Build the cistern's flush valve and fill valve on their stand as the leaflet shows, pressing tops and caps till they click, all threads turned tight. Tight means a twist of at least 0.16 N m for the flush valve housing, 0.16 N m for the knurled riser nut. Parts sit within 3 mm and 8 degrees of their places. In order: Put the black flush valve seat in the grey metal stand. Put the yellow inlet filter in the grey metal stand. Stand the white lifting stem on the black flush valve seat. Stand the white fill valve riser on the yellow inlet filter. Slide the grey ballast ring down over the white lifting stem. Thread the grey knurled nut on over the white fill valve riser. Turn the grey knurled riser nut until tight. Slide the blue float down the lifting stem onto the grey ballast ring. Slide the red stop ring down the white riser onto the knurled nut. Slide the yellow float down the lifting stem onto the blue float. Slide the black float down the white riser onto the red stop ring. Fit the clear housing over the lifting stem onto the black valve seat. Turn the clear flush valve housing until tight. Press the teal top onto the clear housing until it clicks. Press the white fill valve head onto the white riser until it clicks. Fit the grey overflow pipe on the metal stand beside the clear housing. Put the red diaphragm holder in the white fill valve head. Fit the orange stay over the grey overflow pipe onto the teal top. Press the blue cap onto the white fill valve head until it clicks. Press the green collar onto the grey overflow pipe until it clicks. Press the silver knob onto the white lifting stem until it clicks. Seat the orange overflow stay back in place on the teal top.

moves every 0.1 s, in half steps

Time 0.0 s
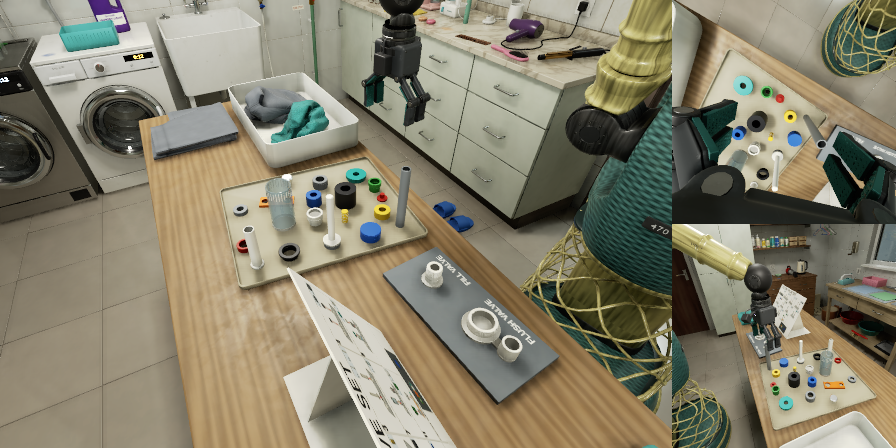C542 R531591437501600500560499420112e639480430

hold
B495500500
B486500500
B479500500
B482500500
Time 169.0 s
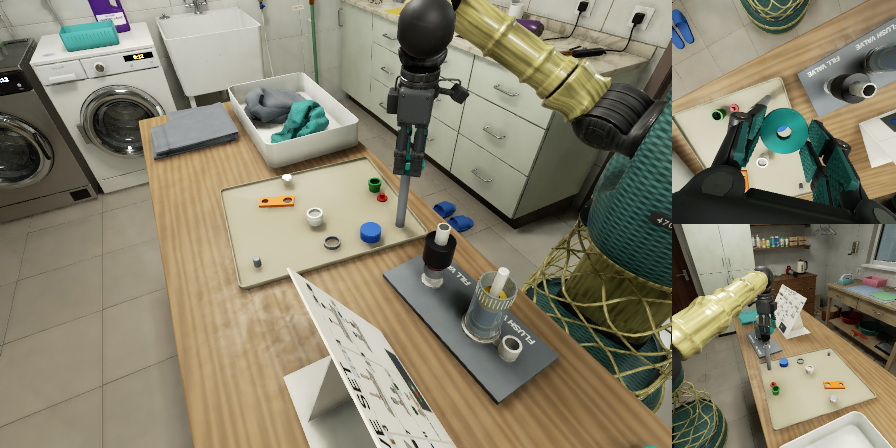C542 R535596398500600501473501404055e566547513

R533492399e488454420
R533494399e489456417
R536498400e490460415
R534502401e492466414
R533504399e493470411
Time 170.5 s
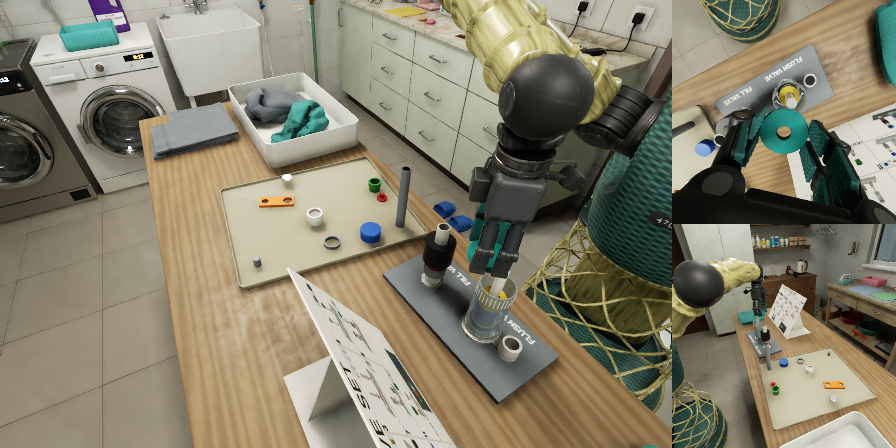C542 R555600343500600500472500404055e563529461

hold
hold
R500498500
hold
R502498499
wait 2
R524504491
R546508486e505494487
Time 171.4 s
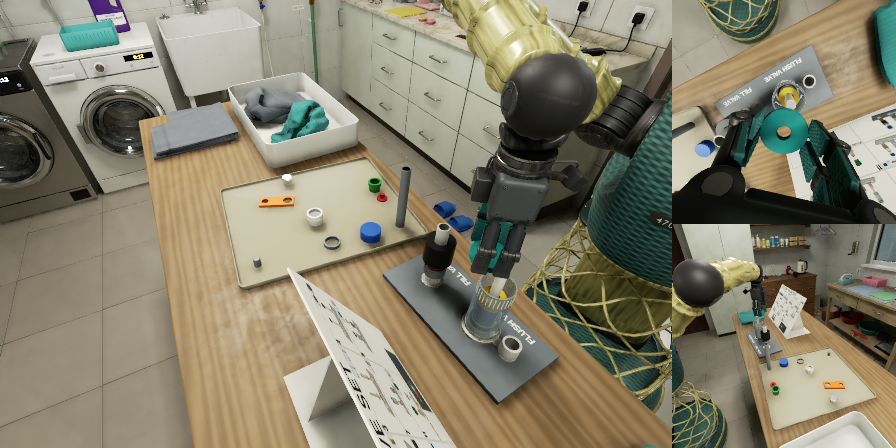C542 R557600342500600500472500404055e563528461

R538510487
R519512494
R506514499
R502516499
R500520500
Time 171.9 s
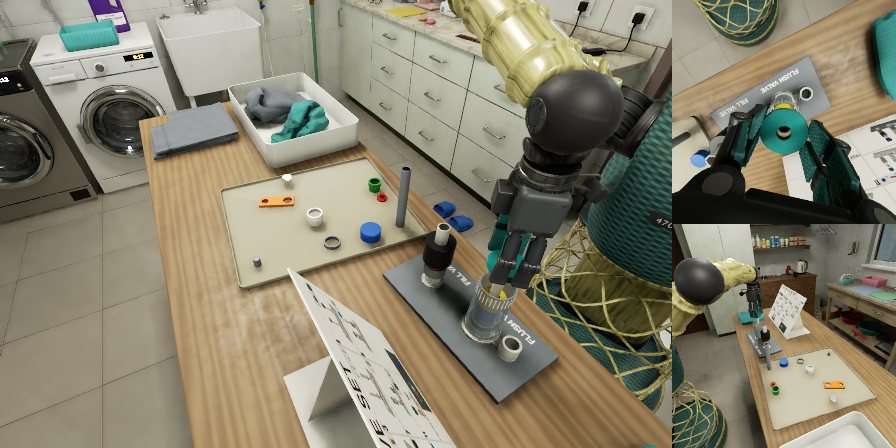C542 R562603340500600500472500404055e563528459

R500526500
R500532500e489514500
R502532499
R500526500
R502520499
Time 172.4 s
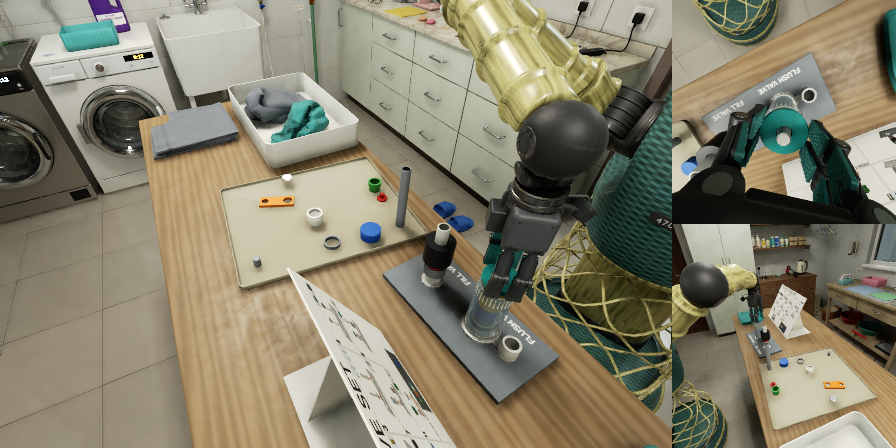C542 R562611340500600500472500404055e561531458

R502514499
R500510500
hold
hold
R502508499
R502514499
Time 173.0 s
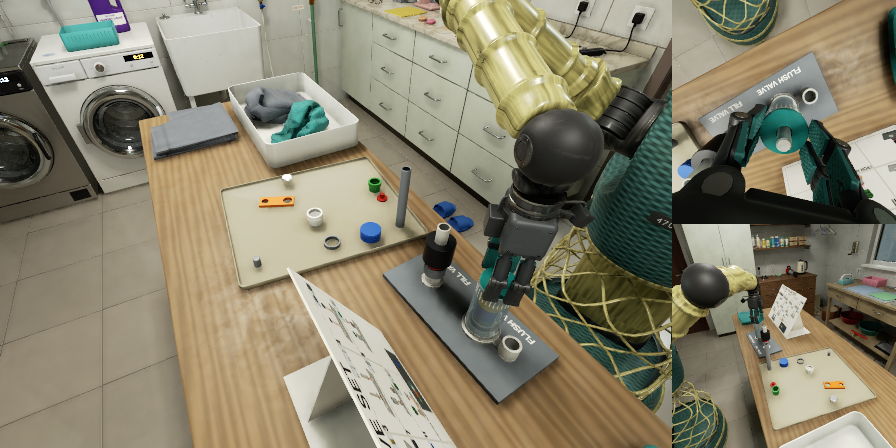C542 R562613340500600500472500404055e561531457

R500518500
R500522500500498500500
R500524500
hold
hold
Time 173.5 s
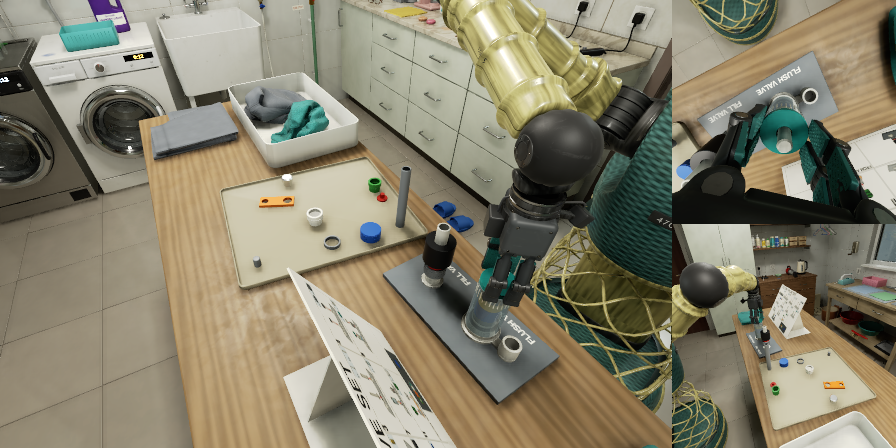C542 R562614341500600499473499404055e561531458

R500512500e493510499
R500504500
R500498500
R502494499
R502492499
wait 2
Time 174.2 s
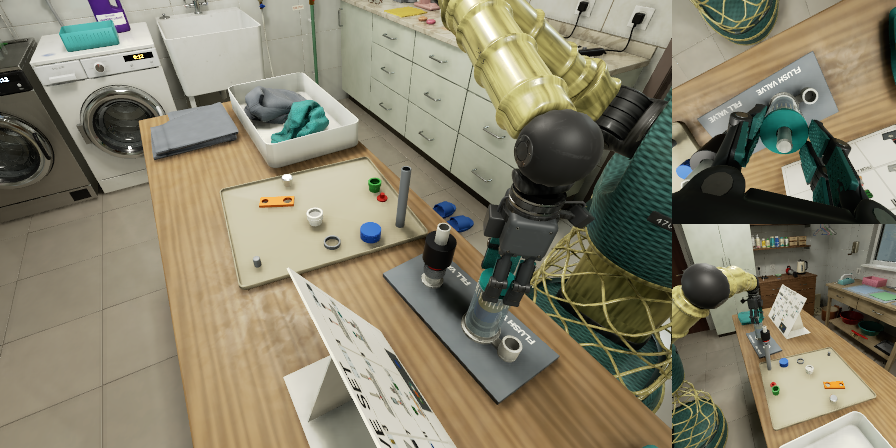C542 R562614341500600499473499404055e561531458

R502492499500500500514
hold
R500496500
hold
R500492500
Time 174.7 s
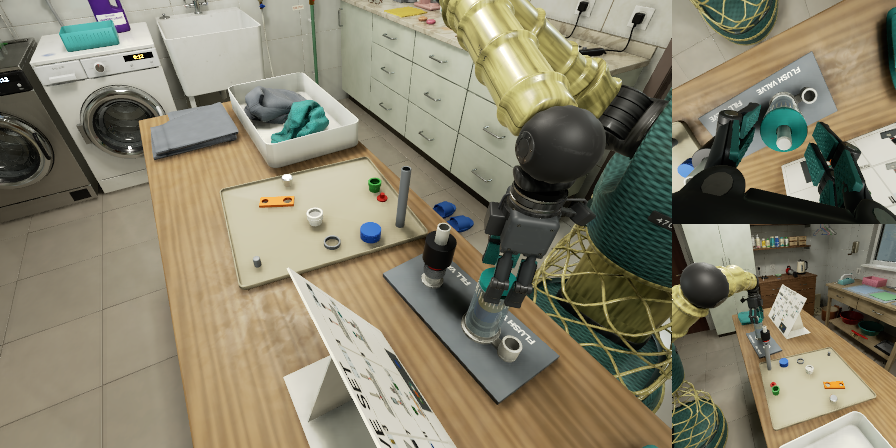C542 R562613340500600499473499404069e561531458

R500472500
R492454510500500500482e505494515
R475446527e504498533
R454456545e503502549
R440474562e496514559
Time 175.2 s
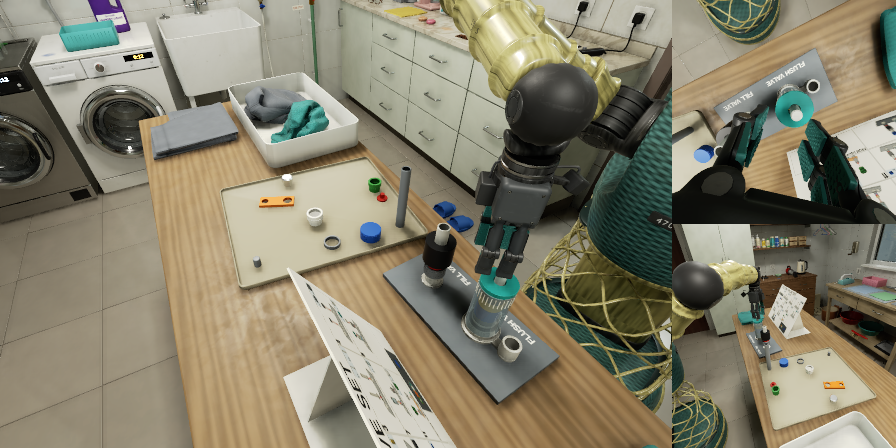C542 R558603345500600499473499404051e562530465

R432494568502500499500e492522565
R428506570e491528563
R431514571e491532561
R433518570e492532559
R432524568e493532556
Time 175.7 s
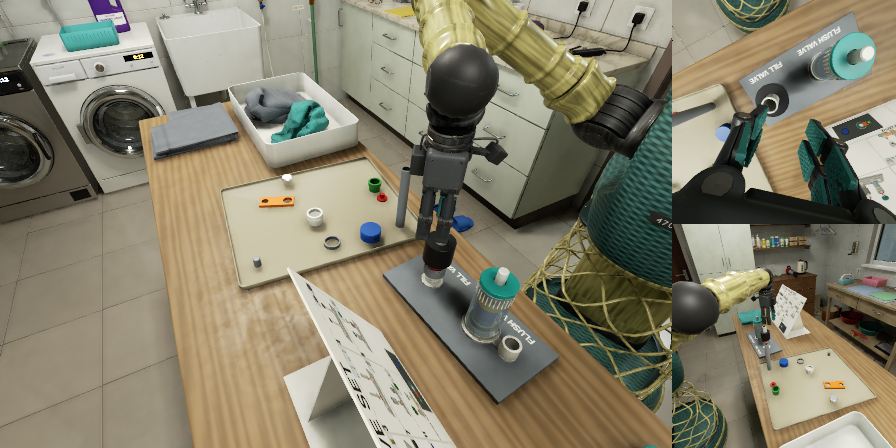C542 R537603366501600499473499404051e560538483

R432528568e494534553
R432528568e495536551
R434530567e496536548
R435532565e498534545
R435534565e499534542
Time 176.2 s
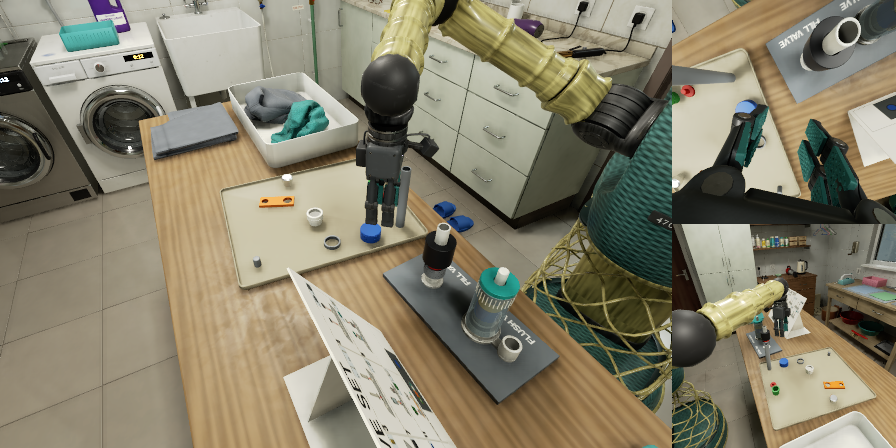C542 R518612384501600499473499404051e558548497

R436536567e499536540
R436536567e498536538
R437540564e498534534
R436540562e499534531
R439540563e500534529
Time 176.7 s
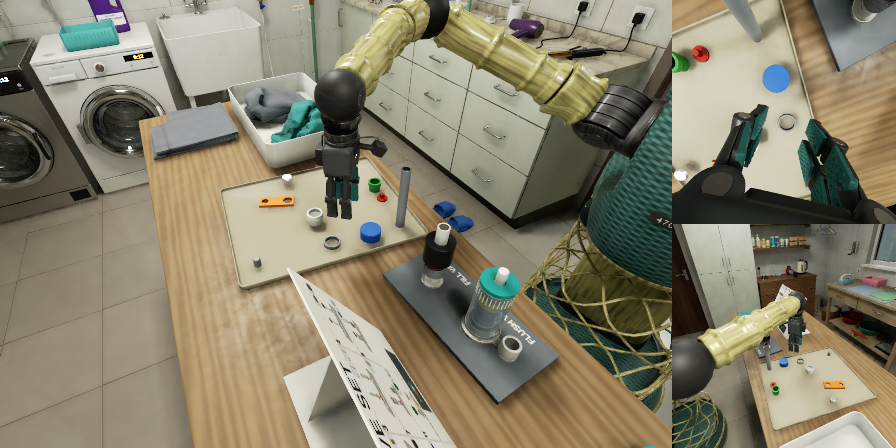C542 R500623403501600499473500404051e558558508

R439542563e498532525
R444542556e498528521
R454536545e498524514
R467530533
R479524523
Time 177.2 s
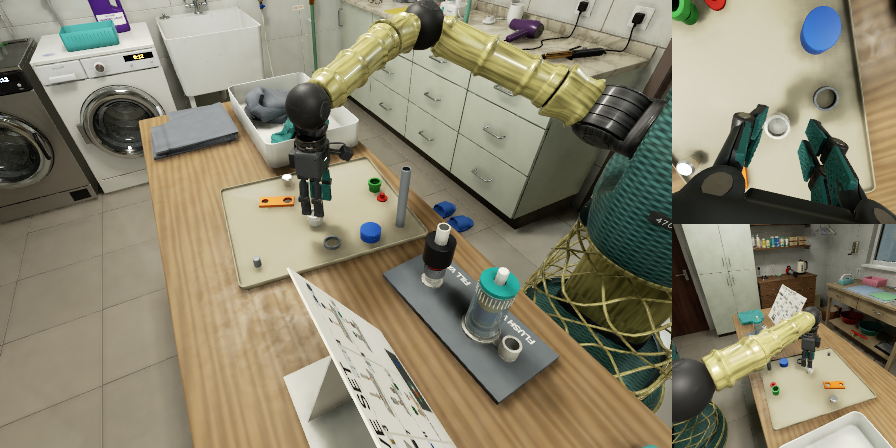C542 R486633416501600499473500404051e557566513

R490516511
R497506503
hold
hold
hold
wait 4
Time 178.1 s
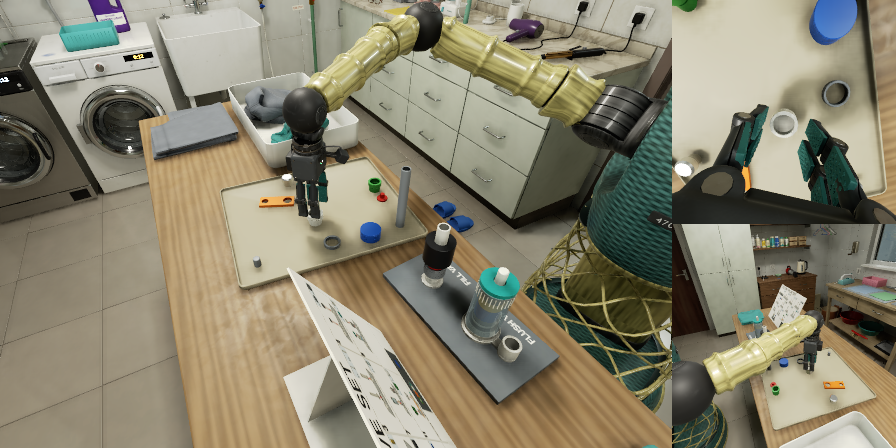C542 R484636419500600500473500404051e557567513

R504510498
R504522498
R502526499
R500524500
R502520499
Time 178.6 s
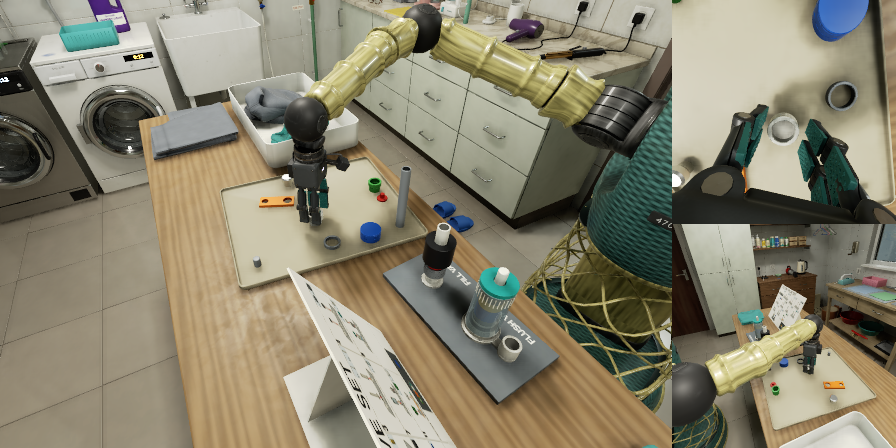C542 R484641419500600500473500404051e556568513

R502514499
hold
hold
R502498499500500500460
R502500499500500500460
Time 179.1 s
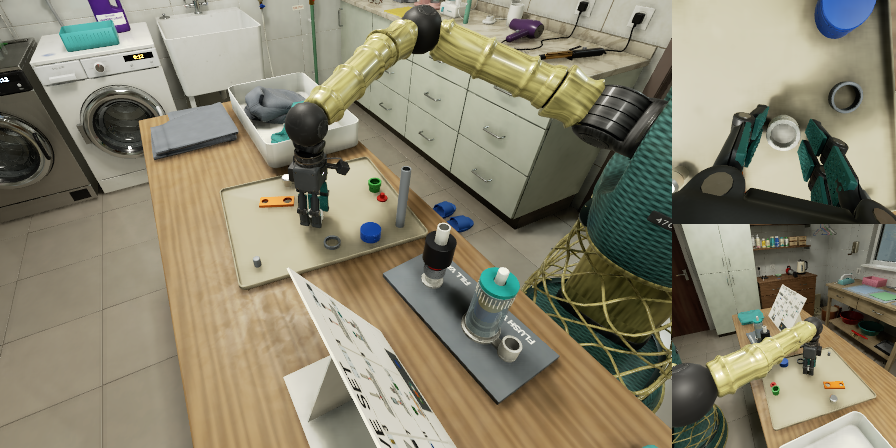C542 R485643418500600500473500404047e556568513

R500500500500500500460
R500500500500500500490
R502500499500500500490
R502500499500500500490
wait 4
R504480498
R508460494e503492501
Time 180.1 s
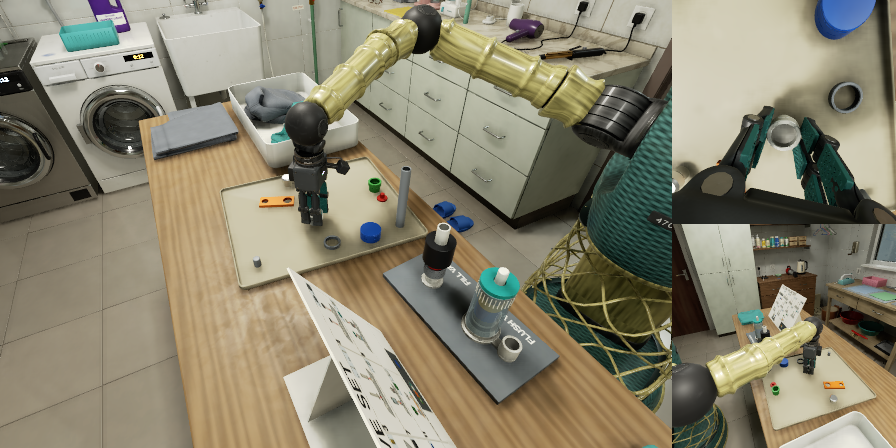C542 R485643419501600500473500404037e557568513

R521446479e505482498
R537442466e506476493
R552438454e506472489
R560440449e504470485
R563444445e505466482
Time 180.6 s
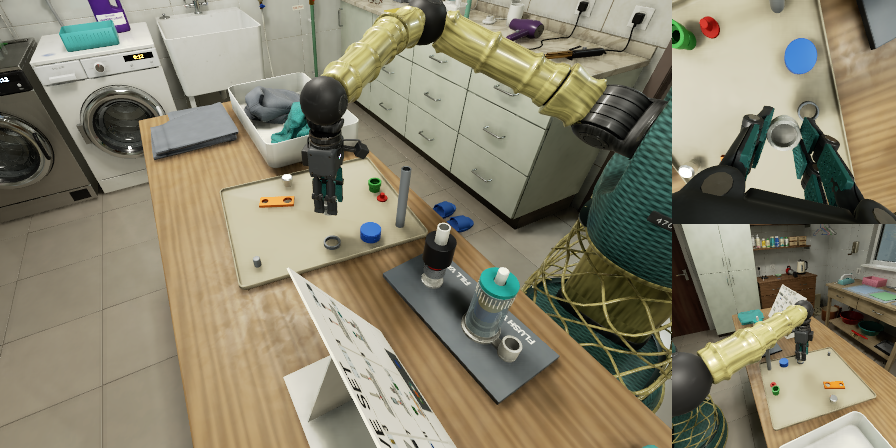C542 R494628411500600500473500404037e558562511

R563446445e503466479
R565448444e504466476
R567452443e504466474
R566454442e505464472
R568454441e503464468
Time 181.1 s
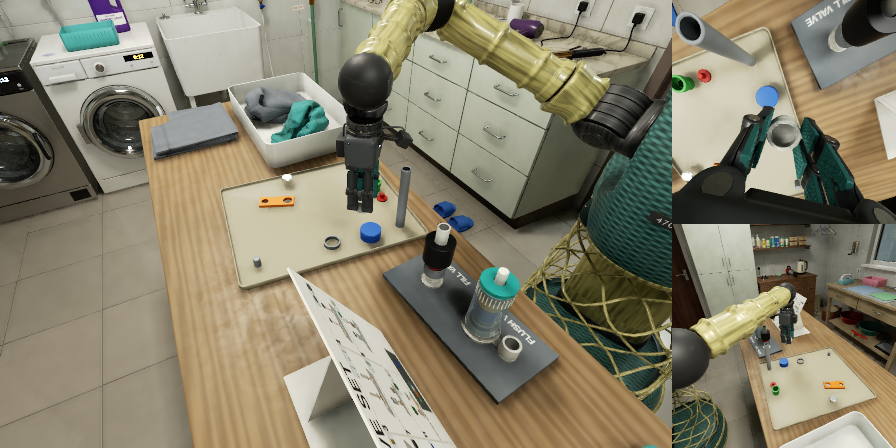C542 R513613394500600500473500404037e559551504

R568456441e504464465
R568458441e506464464
R569460440e507464462
R568464443e506464460
R560472449e506468464
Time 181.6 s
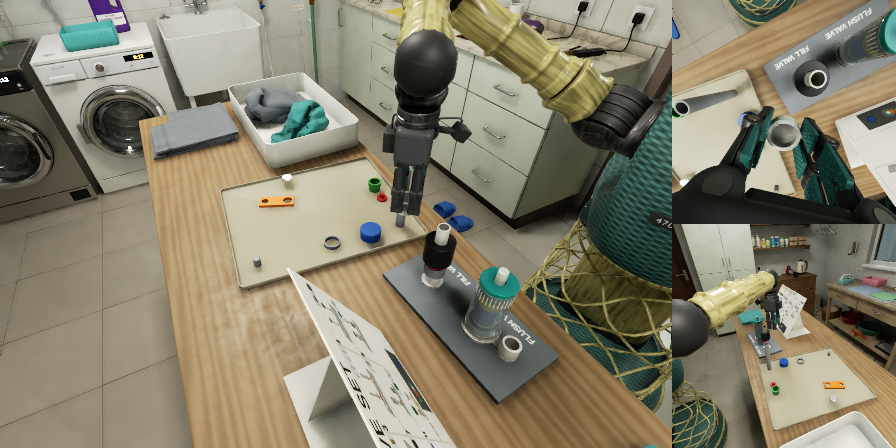C542 R532601378500600500473500404037e561541494

R547480459e504476470
R534492469e503486477
R523502478e500494485
R513504490
R505500498
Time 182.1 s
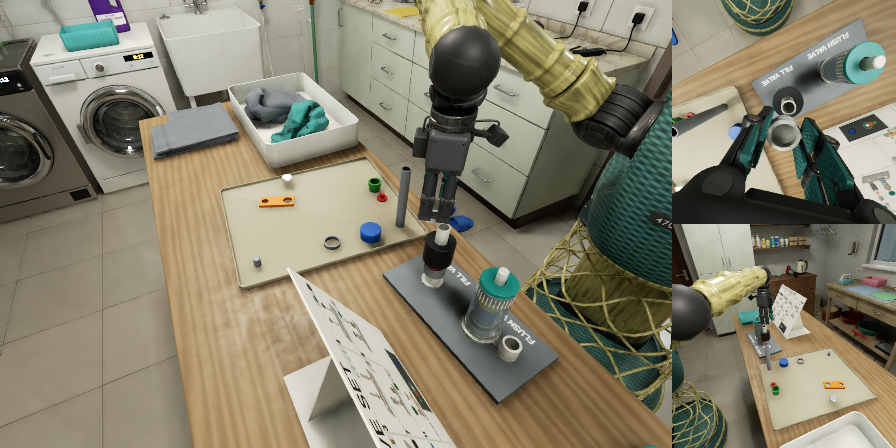C542 R541599370500600500473500404037e562537488

hold
hold
hold
hold
R517504494
R532508488
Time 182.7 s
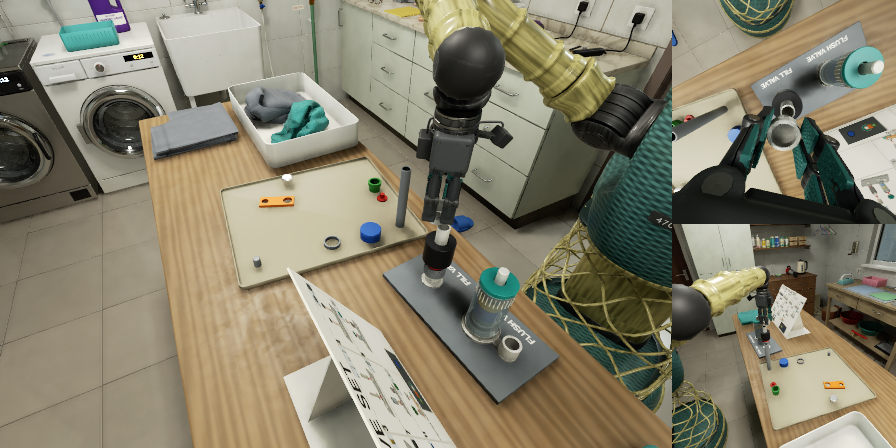C542 R543600370500600500473500404037e562537488

R526508490
R515510495
R504514500
R502516499
R502518499
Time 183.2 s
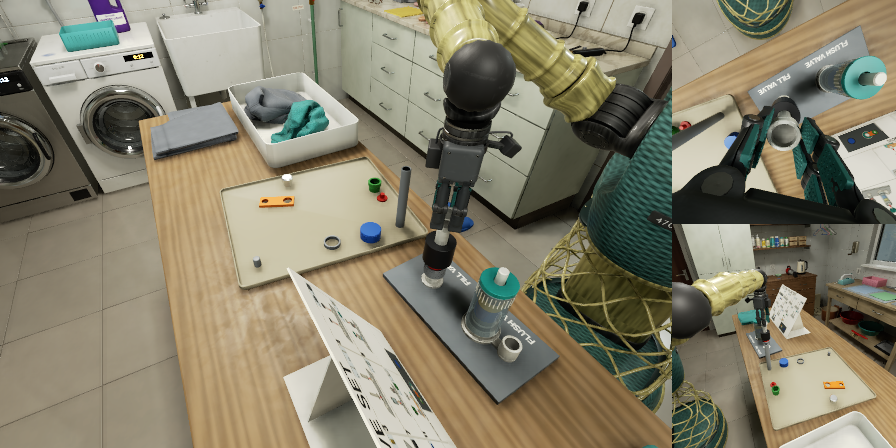C542 R546604369500600500473500404037e562536487

R502518499e494510501
R500516500e494510501
R500516500e496508500
hold
R500510500
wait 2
R500516500
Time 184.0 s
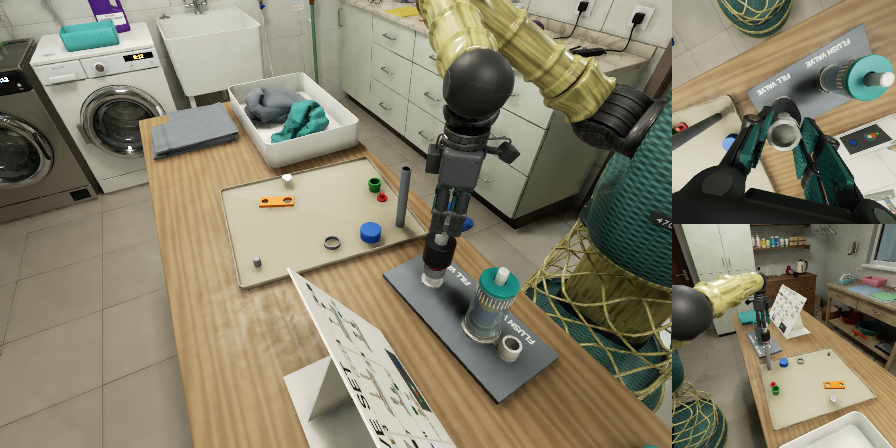C542 R546606369500600499473499404037e561538487

R500522500
R500526500
R499526498
R500524500
hold
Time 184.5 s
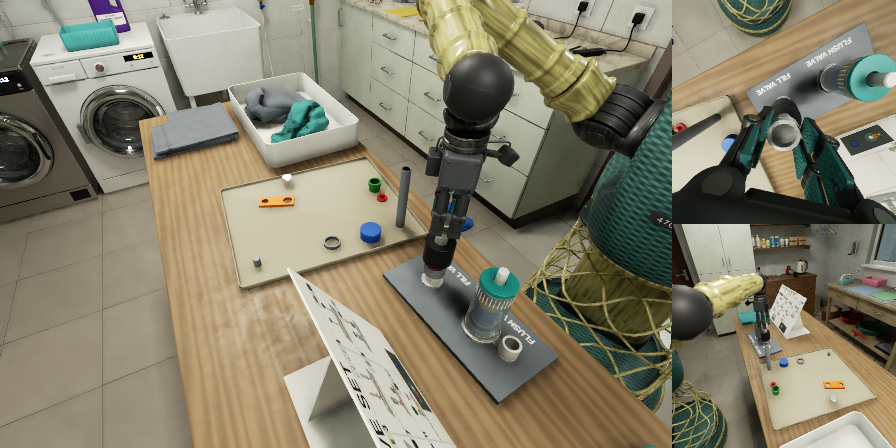C542 R546607369500600499473499404037e561538487

hold
R500514500
R500506500
R500500500
R500496500
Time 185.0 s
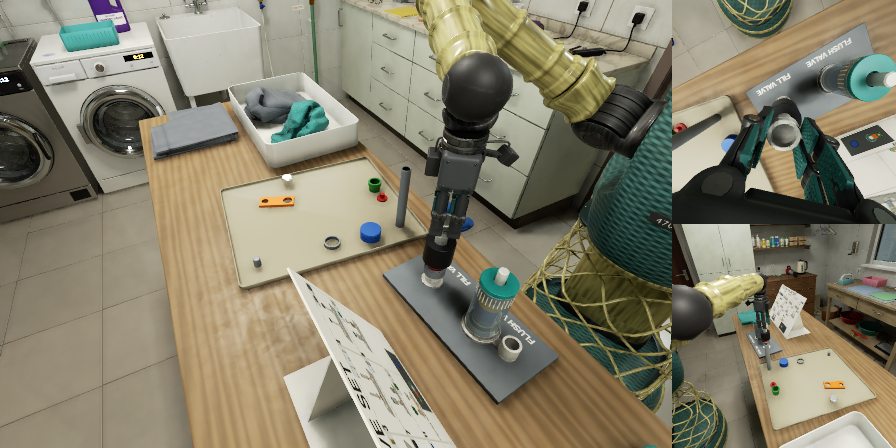C542 R546607369500600500473500404037e561538487

hold
R502494499
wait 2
R500494500500500500513
hold
R502496499
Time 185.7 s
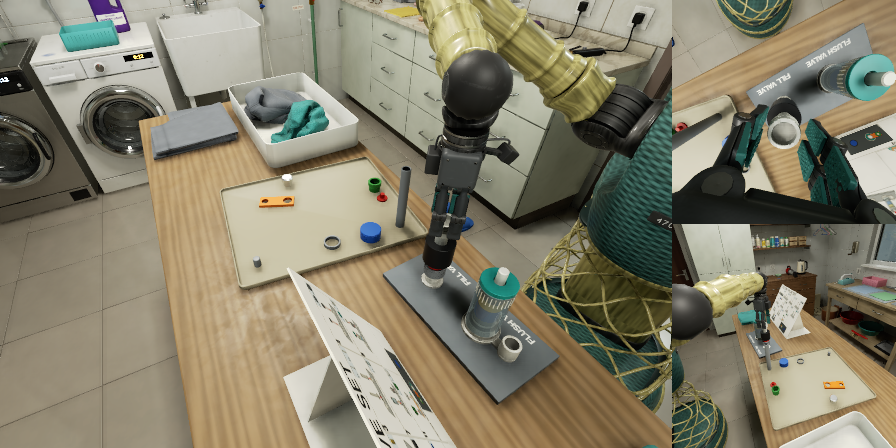C542 R546606369500600500473500404051e561537487

hold
R500492500e498504501
R500472500e503498501
R500454509e509490511
R496442526e514490526
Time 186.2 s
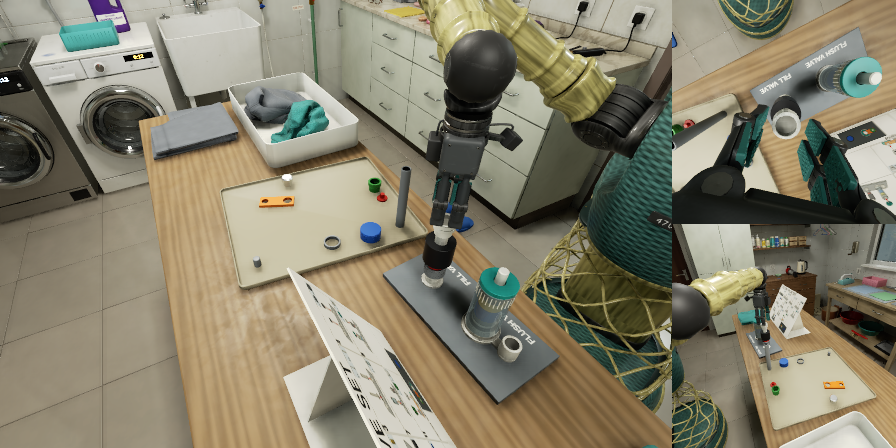C542 R546599370500600500473500404050e562536488

R490452551500500500482e513502549
R483472578e513520571
R479492593e512536585
R480504597e512544585
R479512595e513548582
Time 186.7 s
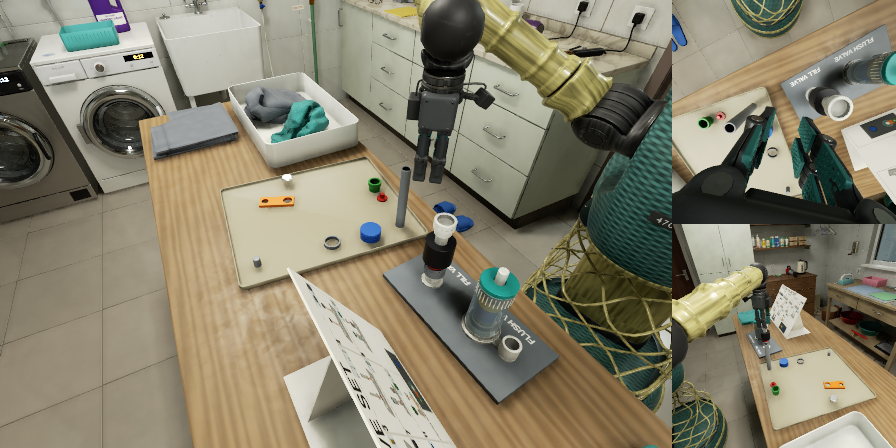C542 R541594393500600499473499404032e566543508

R479518593e514554579
R482522585e513554571
R485524568e510548555
R491526548
R496524530
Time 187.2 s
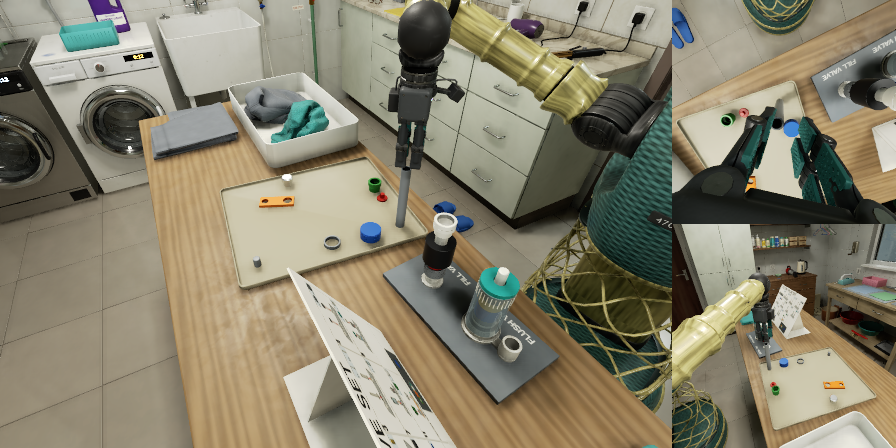C542 R536601412500600499473499404032e569557526

R499516516
R498508505
R500502500
hold
hold
R502512499
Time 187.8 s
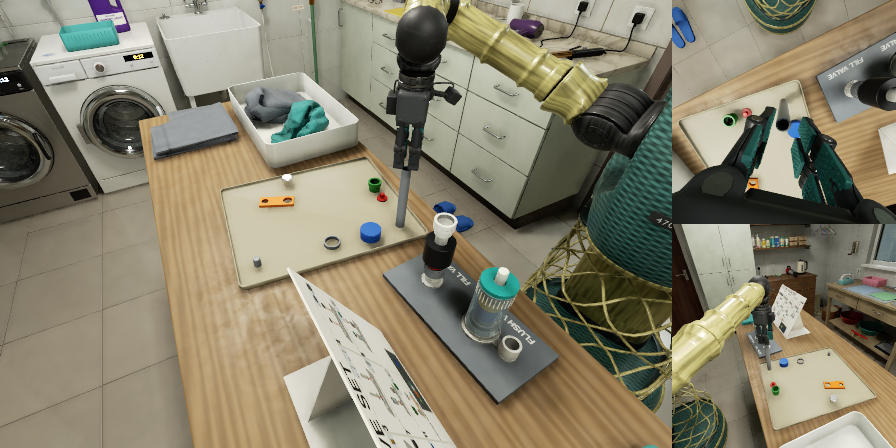C542 R536603414500600499473500404032e569559528

R503524501
R503528501
R502526499
R502524499
R502524499
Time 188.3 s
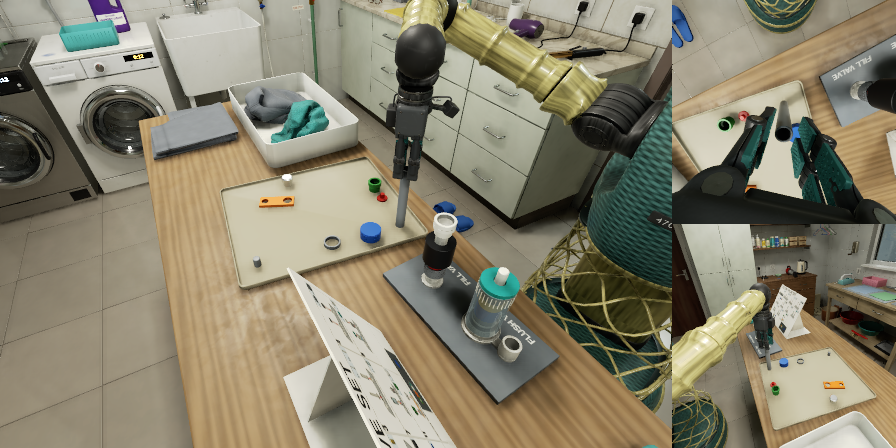C542 R536610414500600500473500404032e569561529

R500520500
R500512500
R502506499
hold
hold
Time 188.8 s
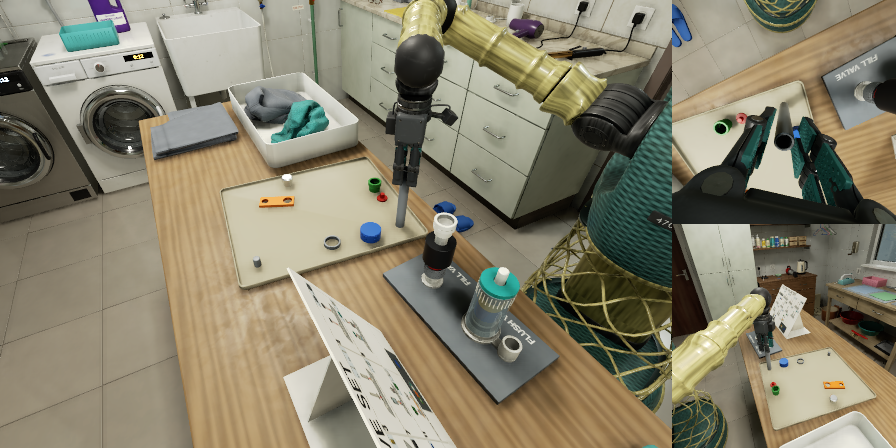C542 R536613414500600499473500404032e569563529

R499498498500500500468
hold
hold
hold
hold
hold
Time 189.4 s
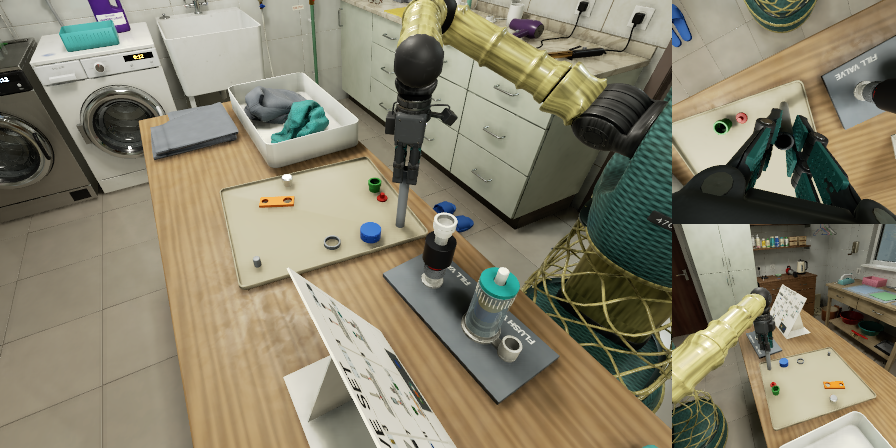C542 R536613414500600499473500404017e569562529

R502478499e499500498
R502456499
R503434497
R507418490
R510408478501498502500e505452473
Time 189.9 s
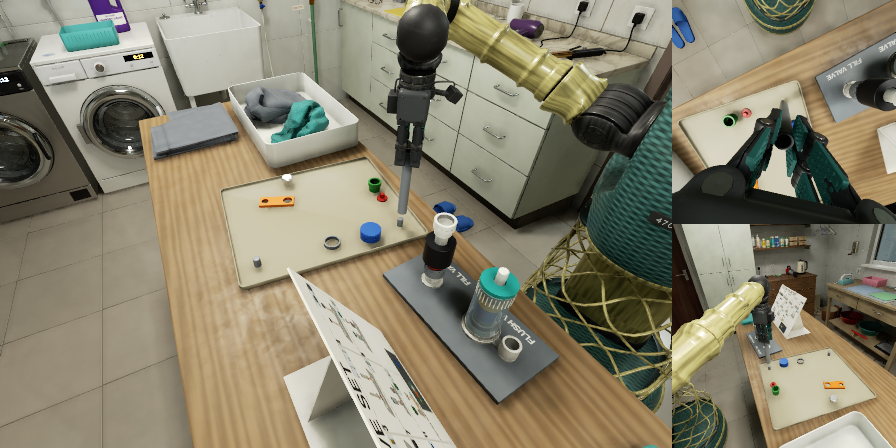C542 R537599413500600499473499404017e570557527

R513406466e502446462
R518412452502496499500e502438451
R524418443502494499500e503436444
R527424435500494500500e503438439
R529430428498494501500e504440437
